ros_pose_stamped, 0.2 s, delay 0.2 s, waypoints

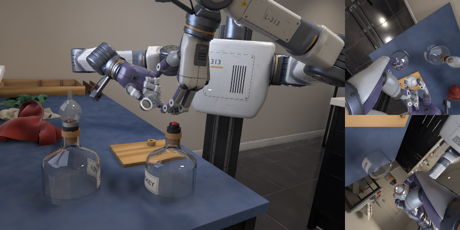R 491 -159 1006, 82 56 -14, -57 73 -38, 24, tips 15 20 124, 15 73 125, 6 45 63, -10 42 56, -22 42 51. L 523 -116 1039, -46 -66 -59, -39 -45 80, 71, tips 15 -4 124, 24 -90 126, 6 -90 125, -10 -40 66, -21 -39 60. Base. Camera 1057 40 1126, -94 -23 -25, -26 96 7
right_pose: {position: {x: 0.4909, y: -0.1592, z: 1.0060}, orientation: {x: -0.360, y: 0.664, z: 0.068, w: 0.653}}
right_gripper: {position: 0.0240}
right_thumb: {thumb_x: 0.0151, thumb_y: 0.0204, thumb_z: 0.1244}
right_index: {index_x: 0.0145, index_y: 0.0733, index_z: 0.1254}
right_middle: {middle_x: 0.0064, middle_y: 0.0455, middle_z: 0.0627}
right_ring: {ring_x: -0.0100, ring_y: 0.0422, ring_z: 0.0561}
right_little: {little_x: -0.0220, little_y: 0.0420, little_z: 0.0507}
left_pose: {position: {x: 0.5230, y: -0.1164, z: 1.0390}, orientation: {x: 0.842, y: -0.296, z: -0.121, w: 0.434}}
left_gripper: {position: 0.0711}
left_thumb: {thumb_x: 0.0148, thumb_y: -0.0038, thumb_z: 0.1242}
left_index: {index_x: 0.0238, index_y: -0.0898, index_z: 0.1255}
left_middle: {middle_x: 0.0063, middle_y: -0.0900, middle_z: 0.1255}
left_ring: {ring_x: -0.0098, ring_y: -0.0401, ring_z: 0.0662}
left_little: {little_x: -0.0210, little_y: -0.0388, little_z: 0.0596}
base: {forward: 0.0000, left: 0.0000, turn_left: 0.000}

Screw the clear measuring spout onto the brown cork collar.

right_pose: {position: {x: 0.4895, y: -0.1612, z: 1.0068}, orientation: {x: -0.358, y: 0.665, z: 0.068, w: 0.652}}
right_gripper: {position: 0.0084}
right_thumb: {thumb_x: 0.0160, thumb_y: 0.0369, thumb_z: 0.1213}
right_index: {index_x: 0.0165, index_y: 0.0572, index_z: 0.1222}
right_middle: {middle_x: 0.0064, middle_y: 0.0447, middle_z: 0.0635}
right_ring: {ring_x: -0.0096, ring_y: 0.0410, ring_z: 0.0572}
right_little: {little_x: -0.0213, little_y: 0.0411, little_z: 0.0514}
left_pose: {position: {x: 0.5195, y: -0.1225, z: 1.0340}, orientation: {x: 0.842, y: -0.296, z: -0.120, w: 0.434}}
left_gripper: {position: 0.0637}
left_thumb: {thumb_x: 0.0148, thumb_y: -0.0098, thumb_z: 0.1242}
left_index: {index_x: 0.0238, index_y: -0.0848, index_z: 0.1255}
left_middle: {middle_x: 0.0063, middle_y: -0.0840, middle_z: 0.1255}
left_ring: {ring_x: -0.0099, ring_y: -0.0402, ring_z: 0.0662}
left_little: {little_x: -0.0207, little_y: -0.0387, little_z: 0.0597}
base: {forward: 0.0000, left: 0.0000, turn_left: -0.001}
